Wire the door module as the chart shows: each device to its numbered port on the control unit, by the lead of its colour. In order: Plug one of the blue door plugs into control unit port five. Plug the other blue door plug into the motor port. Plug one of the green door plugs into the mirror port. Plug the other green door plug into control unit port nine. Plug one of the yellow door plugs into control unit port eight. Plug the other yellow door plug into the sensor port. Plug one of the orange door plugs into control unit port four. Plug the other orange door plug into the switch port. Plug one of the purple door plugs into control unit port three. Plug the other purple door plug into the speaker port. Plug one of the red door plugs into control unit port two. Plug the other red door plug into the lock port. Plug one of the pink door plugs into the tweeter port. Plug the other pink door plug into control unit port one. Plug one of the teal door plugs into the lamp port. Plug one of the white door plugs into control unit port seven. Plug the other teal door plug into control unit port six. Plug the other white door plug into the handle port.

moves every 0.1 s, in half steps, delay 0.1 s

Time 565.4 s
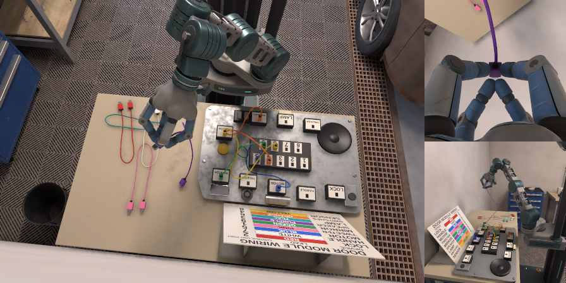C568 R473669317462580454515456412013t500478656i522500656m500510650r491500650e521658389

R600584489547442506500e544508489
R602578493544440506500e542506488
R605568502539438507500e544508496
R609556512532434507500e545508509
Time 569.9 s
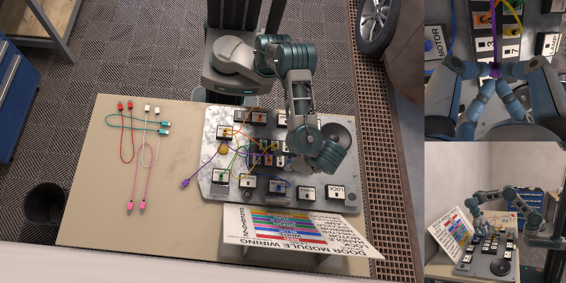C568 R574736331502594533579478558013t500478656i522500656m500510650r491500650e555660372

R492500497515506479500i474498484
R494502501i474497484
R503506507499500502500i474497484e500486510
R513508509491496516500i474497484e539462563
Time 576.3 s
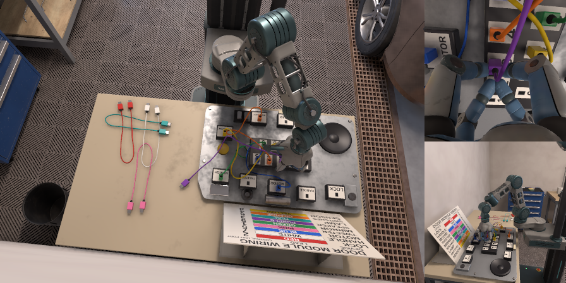C568 R570750332502600502573497568012t500478656i521500655m500509650r491500650e539645382

R499520502t499520489i471494482
R499518502t499520490i471494482
Rt499520490i471494482
Rt499520490i472494483
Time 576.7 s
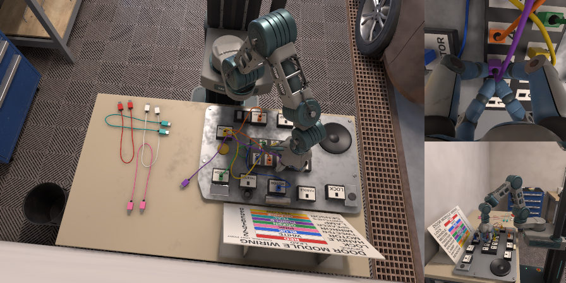C568 R570752332502600502573497568012t500478655i521500655m500509650r491500650e539645382

Rt499520490i472494483
Rt499520490i472494483
Rt499520490i472494483
R499510502t499520490i472494483
R500504500t499520490i472494483
R500500500t499520490i472494483
R499498502t499520490i472494483
R499498502t499520490i472494483
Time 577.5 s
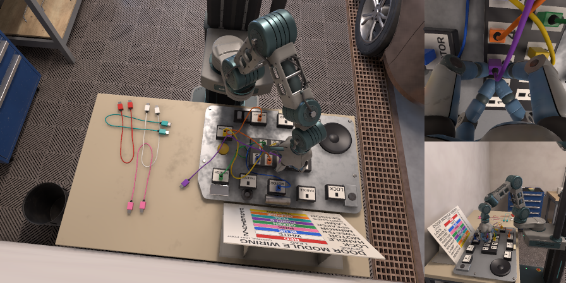C568 R570751332502600502573497568012t500478656i521500655m500509650r491500650e539645382

Rt499520489i472494482
Rt499520489i472494482
Rt499520489i472494483
Rt499520490i472494483
Rt499514494i481497490m500489493r511500493
R500498500t500503499i495499498m500497499r503500499
Rt500499500i501500500m500501500r498500500
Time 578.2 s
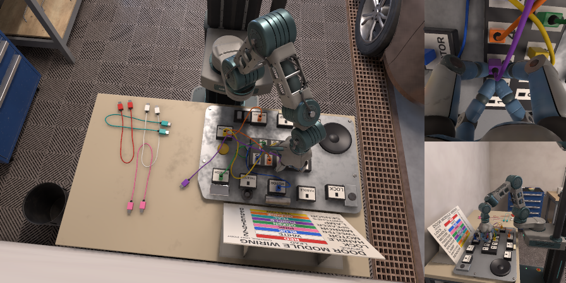C568 R570751332503600502573496568013t500477656i522500655m500509650r491500650e538645382

Rt500497500i503500500m500503500r497500500
hold
hold
Rt500500499i500500499
hold
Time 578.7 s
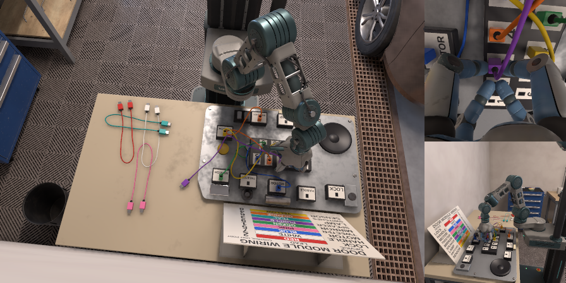C568 R570751332503600503573496568020t500474656i525500656m500513651r487500650e538645382

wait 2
R499482502495500497500t500499500i501500500m500501500r499500500
R499458502487500494500
R496422502477502487500
R489398502470506484500t500500501i501500501m500507503r493500503e442484606
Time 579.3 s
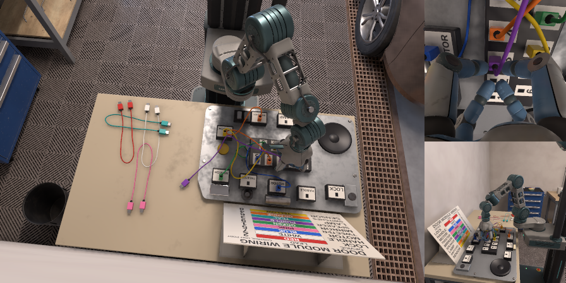C568 R570747332505600498573497568021t500473655i526500655m500513651r487500650e536644386

R453406497469526481500t500499502i503500502m500511505r489500505
R421432491474546482500t500498501m500513505r488500505
R404462485481562482500t500498501i503500501m500510504r490500504
R404480485489568485500m500507503r493500503
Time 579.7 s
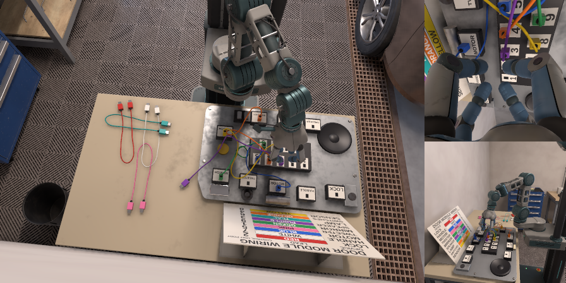C568 R558728331515595472587501549034t500471657i528500657m500525655r476500655e520643413

R409488484496570488500
R412492483502570487500t500499500
R415496485504572488500r498500500
R421498487501572491500m500501500
